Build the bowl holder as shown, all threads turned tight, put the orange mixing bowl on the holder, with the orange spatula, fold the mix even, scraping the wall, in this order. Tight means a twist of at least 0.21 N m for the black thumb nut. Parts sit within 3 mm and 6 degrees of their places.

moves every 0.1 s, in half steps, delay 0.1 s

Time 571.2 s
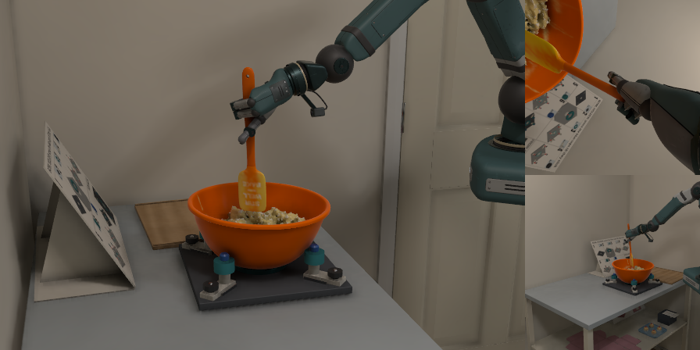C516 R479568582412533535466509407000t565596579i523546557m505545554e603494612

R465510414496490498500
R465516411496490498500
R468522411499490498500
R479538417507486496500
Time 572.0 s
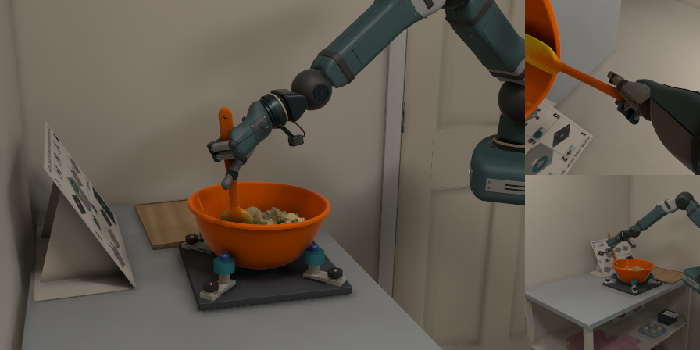C516 R472581551409534523484521404000t565596580i523546556m505545554e591506600

R600526487507484512500
R611512511499490517500
R608504529493494519500
R592500553486502516500
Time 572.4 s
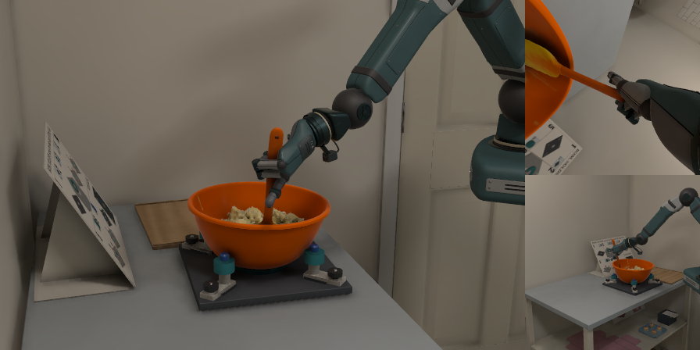C516 R493585550404524515491524403000t565596580i523546556m505545554e598501599

R573502575480508513500
R541504595476516508500
R509510605478522499500t499501500
R469520602485524488500t496502500i500502498
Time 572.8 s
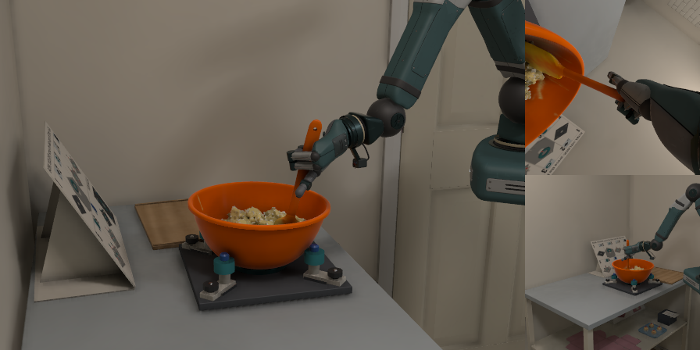C516 R506585565403518519483510402000t565596580i523546557m505545554e604495604

R442524595493524481500
R436520594497524480500t498500500
R445508593500522486500t499500500
R464480582502516492500t502498501
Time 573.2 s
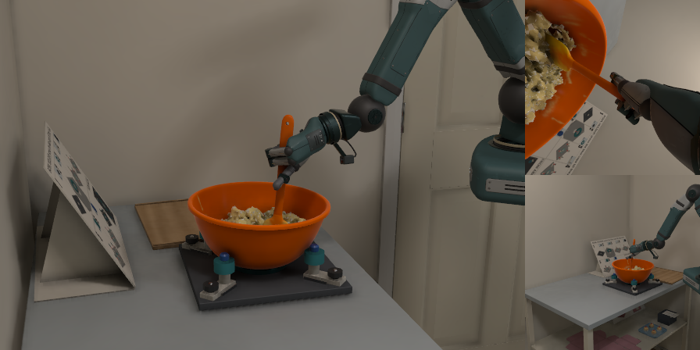C516 R496590584411530533468507406000t560599578i523547557m505544553e600496609

R478450566505510497500t505497502
R482426539
R481420512
R478442469503494501500
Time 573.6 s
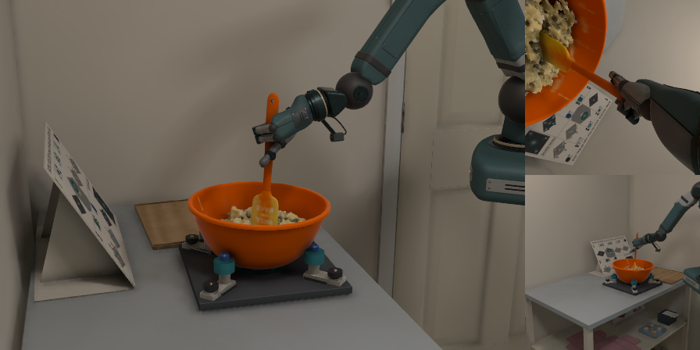C516 R491577594414532539461509408000t564597579i523547557m505545553e606491615

R478470431500488500500t500499501
R482490410499486498500
R486494405498484501500
R490494405498484501500
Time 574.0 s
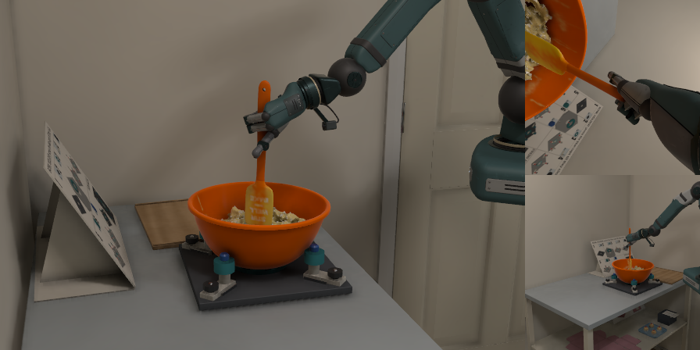C516 R487573580411532533468509406000t564596579i523546557m505545553e605492613

R489494403498486501500
R486496402496486500500
R484500404498486501500
R479522417511486498500
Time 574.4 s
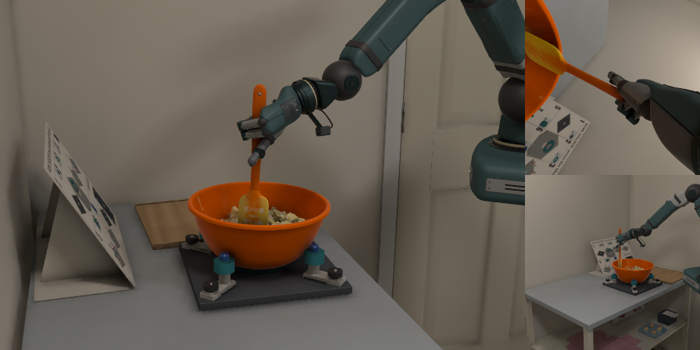C516 R483572560408532524477507403000t564596579i523546557m505545553e602496606

R468548437524486492500
R447562467525492487500
R429562500517500482500
R420550531507510481500
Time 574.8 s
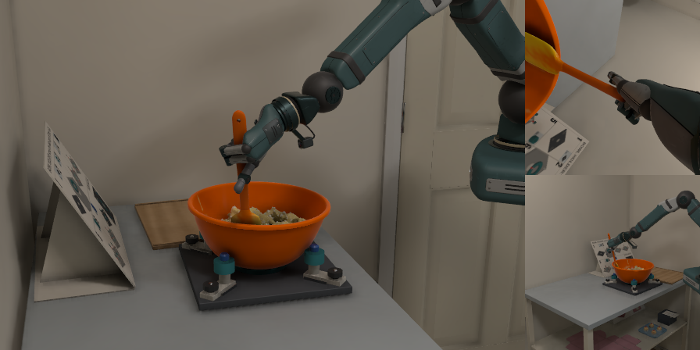C516 R474582550409535522485522404000t565596580i523546556m505545554e593504599

R418534554499516484500
R428520573493520488500
R441514587489524490500
R460508598484526493500
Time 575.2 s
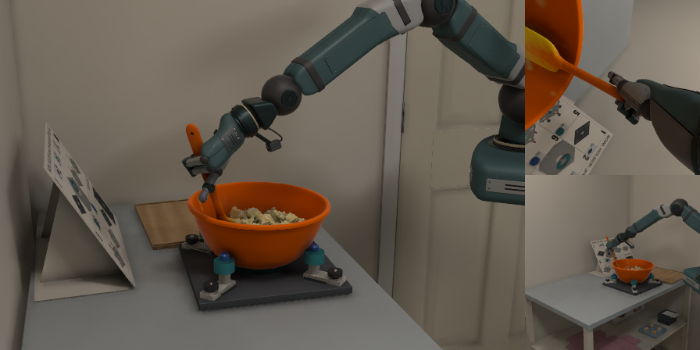C516 R459589563417545533476524406000t564596579i523546556m505545554e582515600

R481508606482526502500
R517506598487518513500m500502498
R550504584494510520500i500501499m500501499
R581504562501502528500
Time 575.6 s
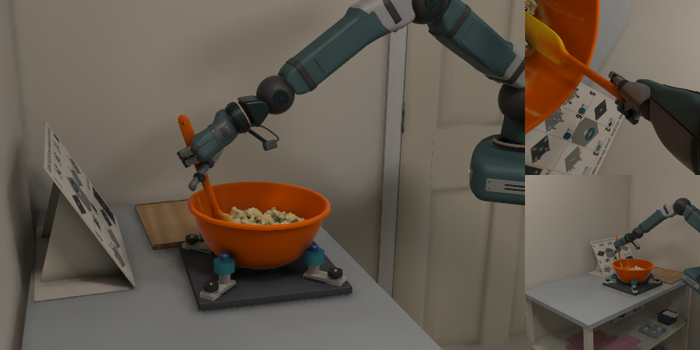C516 R458591583422548540461513409000t563598578i523546557m505545553e580514607

R598502547507498531500
R593496550509498522500
R573488556512502511500i500503498m500505499
R549460545
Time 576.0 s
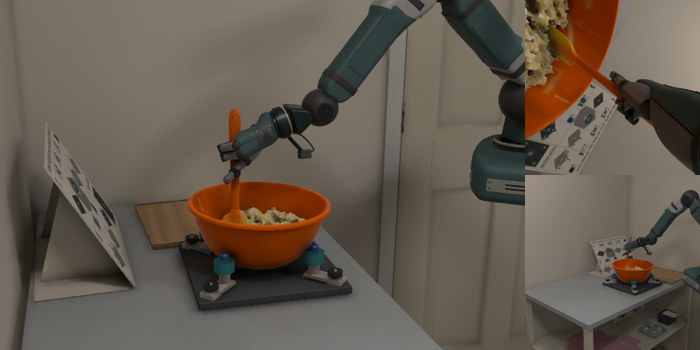C516 R476589593415533541459506409000t562599578i523546557m506542553e589503612

R536432527
R535424525504502500500
R539436537501504502500
R550458561497510502500
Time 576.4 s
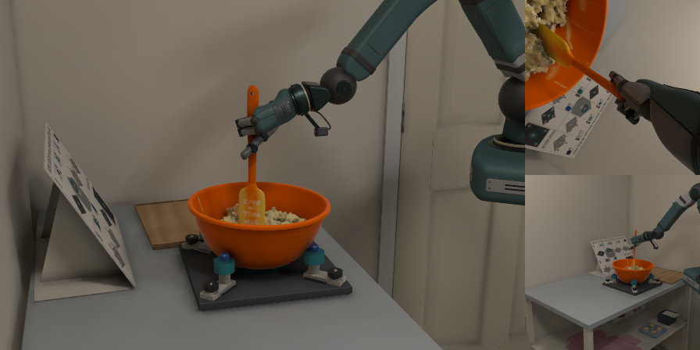C516 R484576599415531543457507410000t563597578i523547557m506544553e601494616

R558478582490516504500
R563492593486520504500
R558496589486520504500m500503499
R537498559492512503500
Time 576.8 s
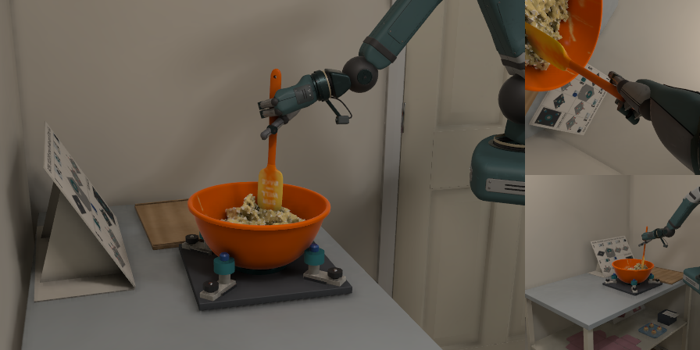C516 R498572617420533550446497416000t565596579i523547557m505545553e614487622

R513500528498506501500
hold
hold
hold
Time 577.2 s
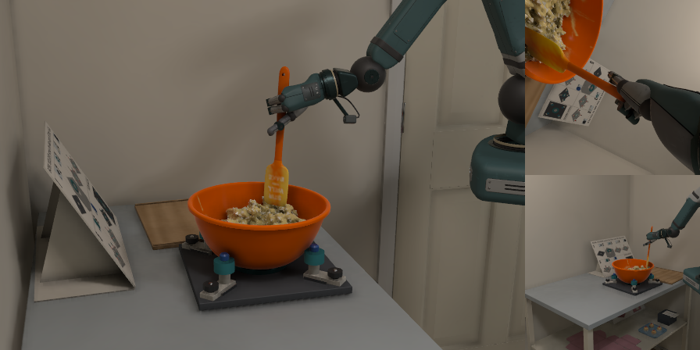C516 R500572620421533552444496417000t565596579i523547557m505545553e616487623

hold
R500500500
hold
hold
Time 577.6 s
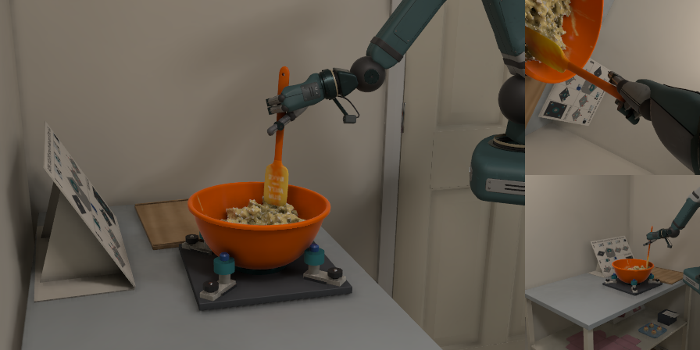C516 R500572620421533552444496418000t565596579i523547557m505545553e615487623

hold
hold
hold
hold
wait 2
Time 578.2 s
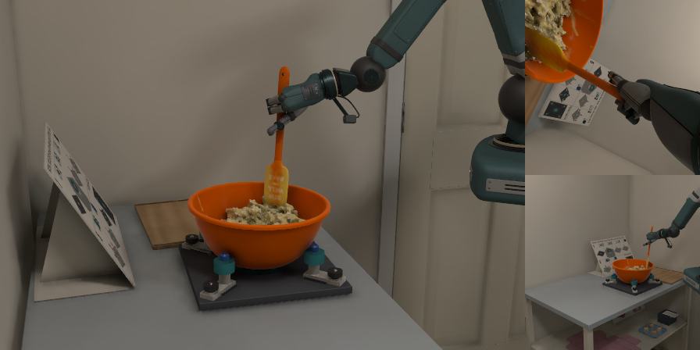C516 R500572620421533552444496418000t565596579i523547557m505545553e615487623

hold
hold
R514510534490510504500
R520526566480518506500
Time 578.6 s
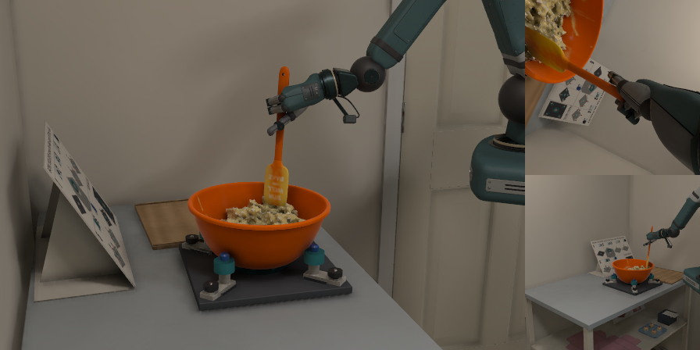C516 R500572621421533552443495418000t565596579i523547557m505545553e615487623

R499552569475520501500
R466572554475518497500
R431570534479512492500
R409554517483508487500
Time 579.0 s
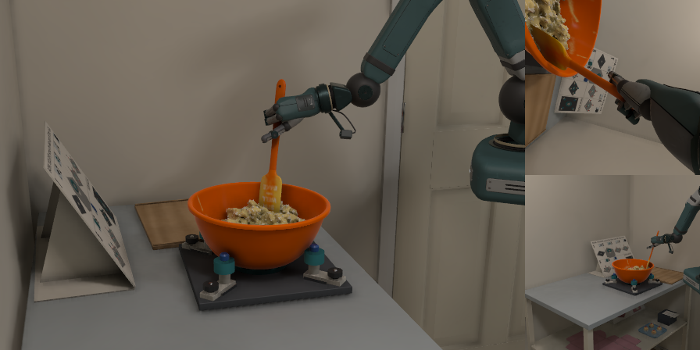C516 R497584633429543556433481429000t564596579i523547557m505545553e607490625

R399532497491502482500
R396520478496496479500
R400514454504490481500
R412510439510486486500
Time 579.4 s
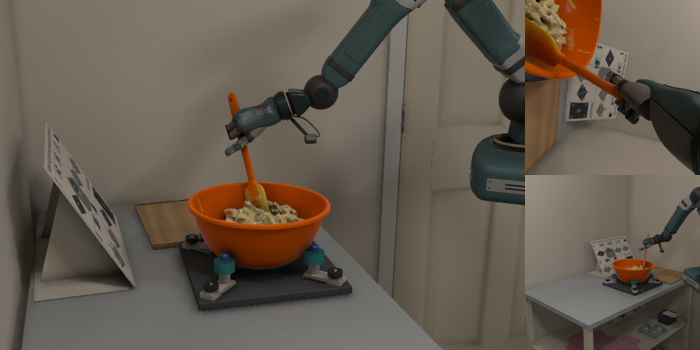C516 R477591630436556553430486430000t565596579i523546556m505545554e593499625

R440504422514480496500
R471500412516478507500
R514498413514478522500
R546500419510480531500
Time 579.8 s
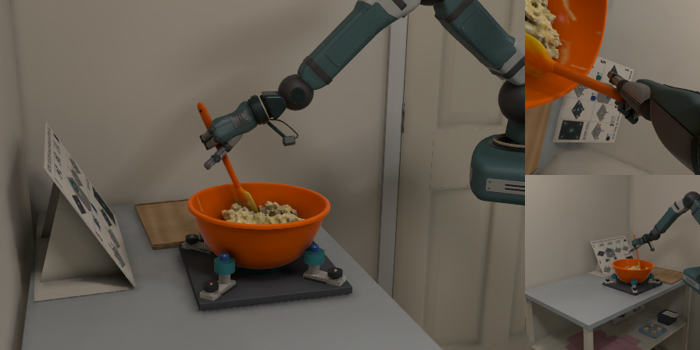C516 R467592613431553549440496420000t565596579i523546556m505545555e586505620

R560500422506482532500
R556498423501484528500
R539482426497486518500
R525460437495490510500
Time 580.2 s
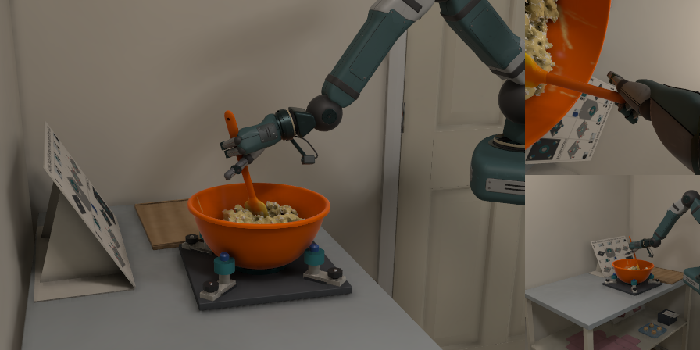C516 R478590594416536540454489412000t565595580i522545555m505546555e590503613

R516432462494494506500
R517420489
R519436531497506499500
R520462566499510498500
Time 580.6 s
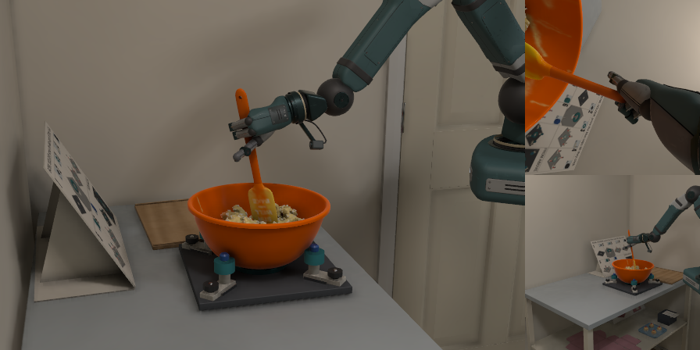C516 R481577590414535537457487411000t565596579i522546555m505545555e597498613

R517482588501514497500
R516490594502516496500
R516494596502516496500
R516496596502516496500
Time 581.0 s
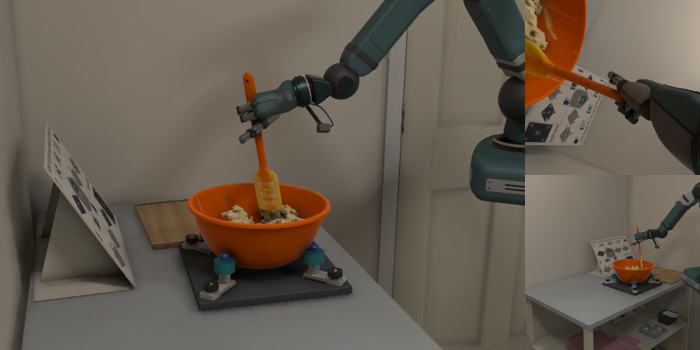C516 R485573607418536545448489415000t565596579i523546555m505545554e603493618

R518496597502516496500
R522500595501518497500
R529524584490518499500
R538552568481518500500
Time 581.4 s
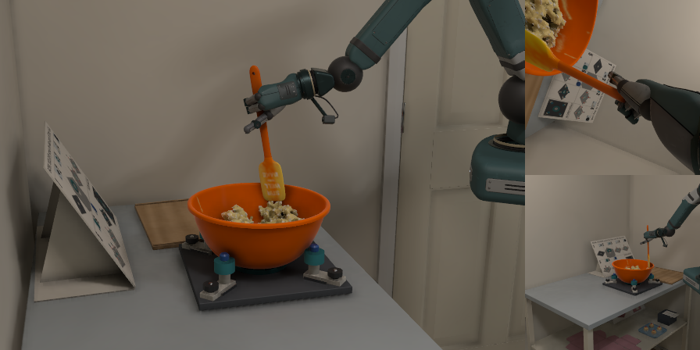C516 R490575628426539555437489423000t564596579i523546556m505545554e607490624

R558564537485512507500
R578558501492502514500
R585538463502492515500
R576518433511484514500
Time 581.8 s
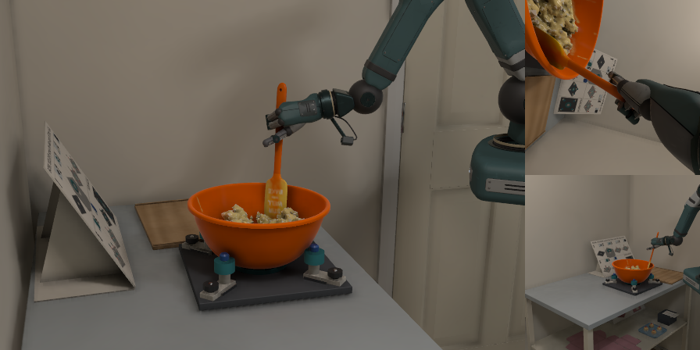C516 R502585631426539555435478427000t564597579i523546556m505545553e605491625

R557506410517476513500
R540502397521474511500
R518500390520472506500
R496504392519474500500
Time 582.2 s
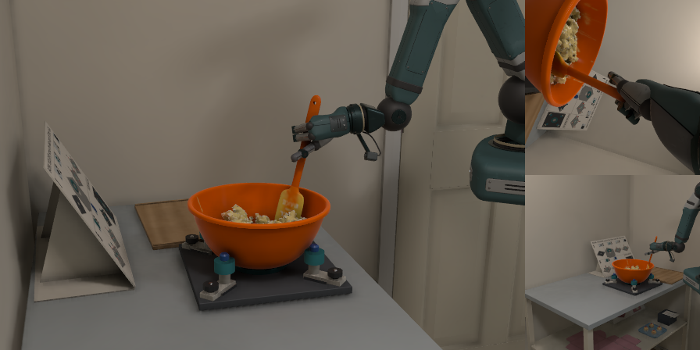C516 R513586612415526545450483415000t565596580i523546556m505545553e605492620

R460514409506482491500
R430524430495490484500t497501500
R416524444489496483500
R419516449489498486500t496502499
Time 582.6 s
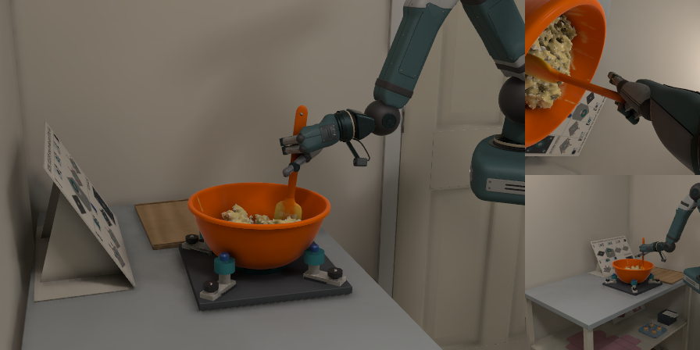C516 R503589596412529537458489410000t563596580i522545556m505545553e601494614

R434488451489496493500t496502499
R451456455t495502499
R469426472t495502499
R481416493
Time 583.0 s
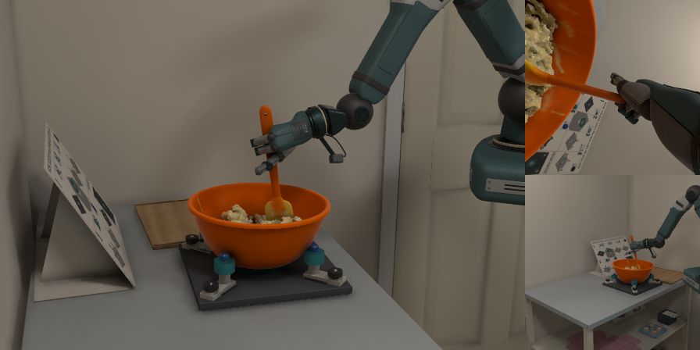C516 R490585587413535534460488409000t558599579i522544555m505545554e598497612

R492442503
R498476504t502499501
R498496501497500502500t505498501
Rt508496502
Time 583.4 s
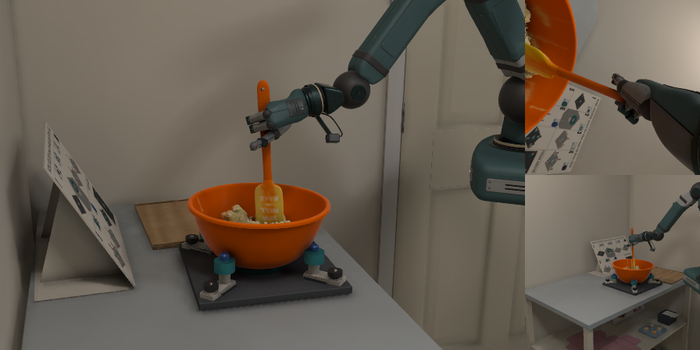C516 R488575587413535534459487410000t557599578i523545555m505545554e603493613

hold
hold
hold
hold
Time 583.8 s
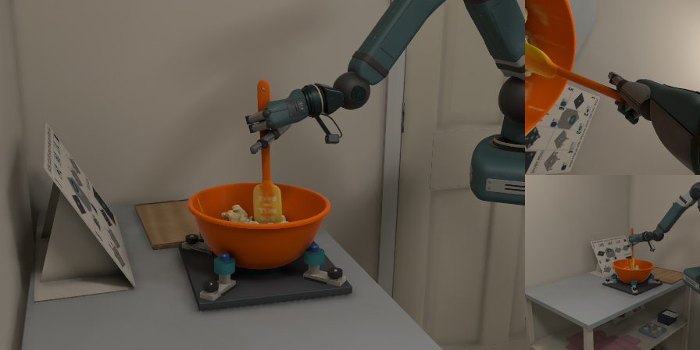C516 R488575587412534534459486410000t563596580i523546556m505545554e603493613

hold
hold
hold
hold
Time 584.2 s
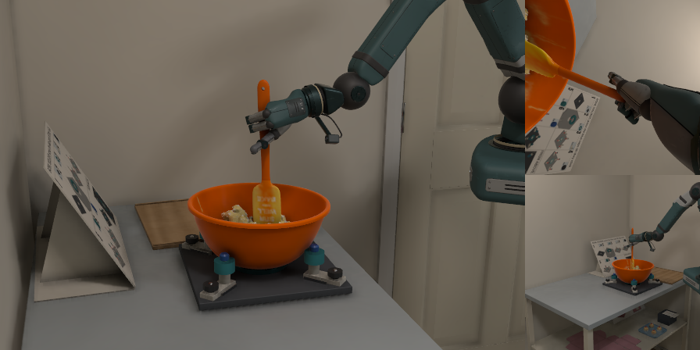C516 R488575587412534534459486410000t564596580i523546556m505545554e603493613

hold
hold
hold
hold
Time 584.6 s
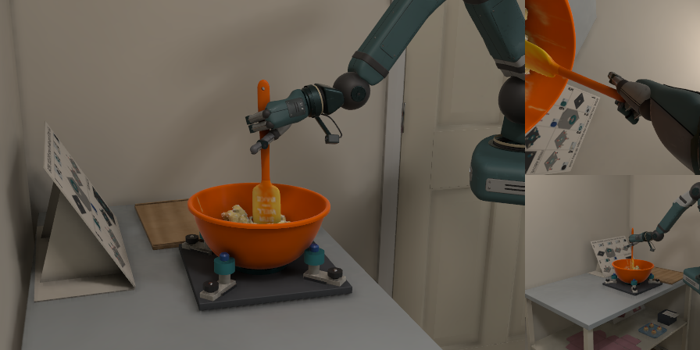C516 R488575587412534534459486410000t564596580i523546556m505545554e603493613

hold
hold
hold
hold
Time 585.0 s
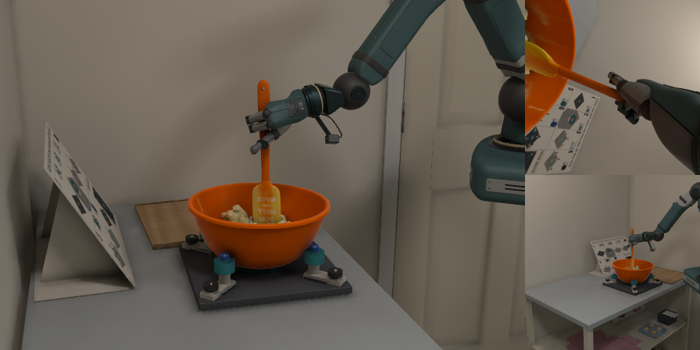C516 R488575587412534534459486410000t564596580i523546556m505545554e603493613

hold
hold
hold
hold
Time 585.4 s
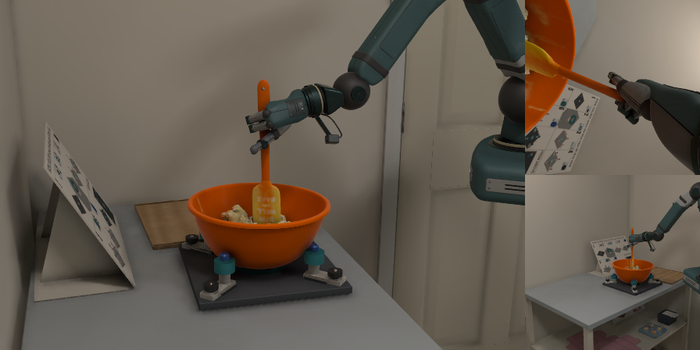C516 R488575587412534534459486410000t564596580i523546556m505545554e603493613

hold
hold
hold
hold
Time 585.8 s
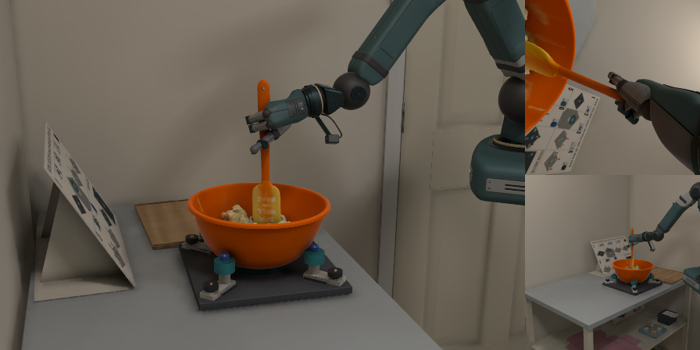C516 R488575587412534534459486410000t564596580i523546556m505545554e603493613

hold
hold
hold
hold
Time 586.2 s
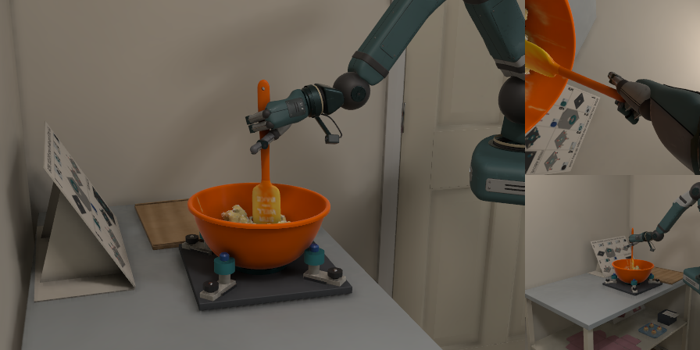C516 R488575587412534534459486410000t564596580i523546556m505545554e603493613

hold
hold
hold
hold
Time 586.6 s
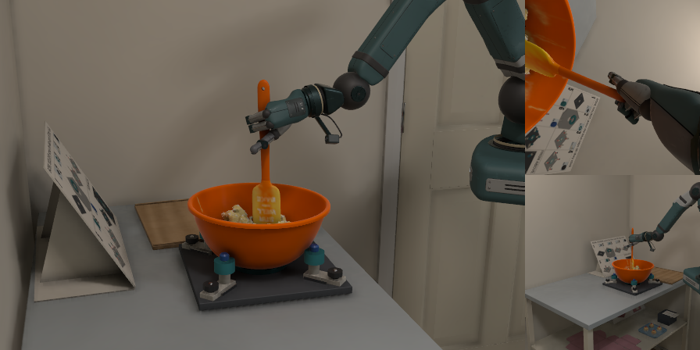C516 R488575587412534534459486410000t564596580i523546556m505545554e603493613

hold
hold
hold
hold
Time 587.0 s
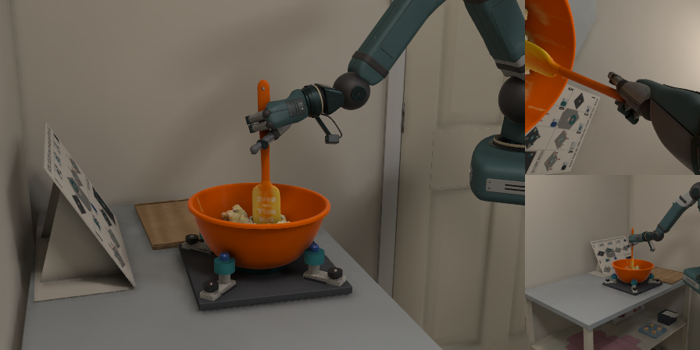C516 R488575587412534534459486410000t564596580i523546556m505545554e603493613

hold
hold
hold
hold
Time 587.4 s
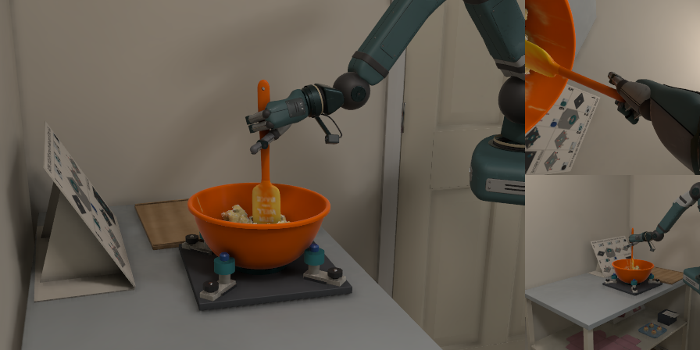C516 R488575587412534534459486410000t564596580i523546556m505545554e603493613

hold
hold
hold
hold
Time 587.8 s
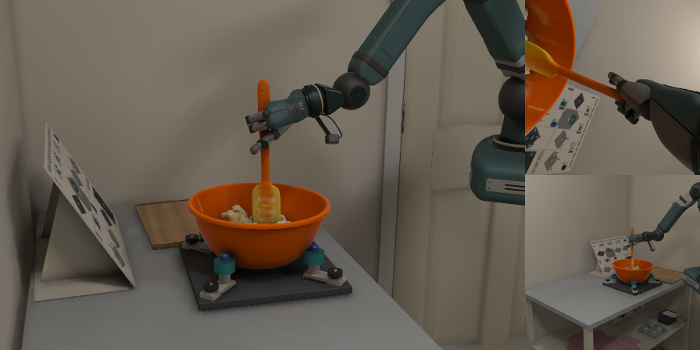C516 R488575587412534534459486410000t564596580i523546556m505545554e603493613

hold
hold
hold
hold
